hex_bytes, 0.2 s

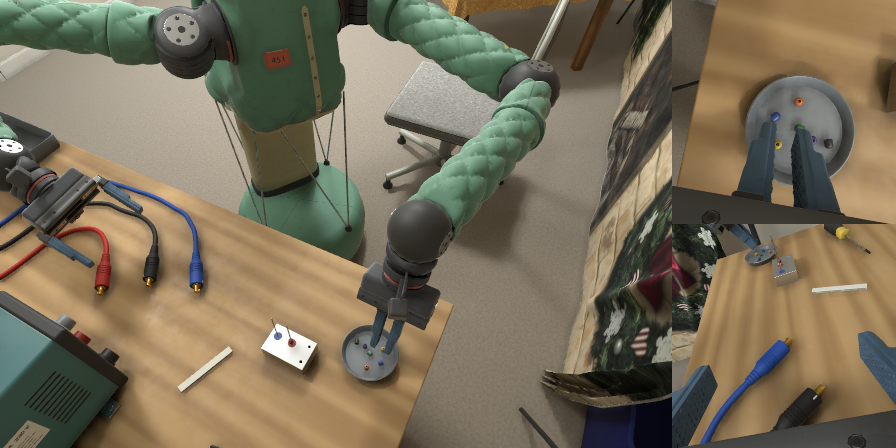R -408 574 436, 82 42 -40, -47 8 -88, 110. L 51 660 270, -22 89 -40, -87 0 49, 14. Camera 704, -3 79 61, 100 4 0

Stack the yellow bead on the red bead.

8008008008008008000007D47E8831800800800DFB
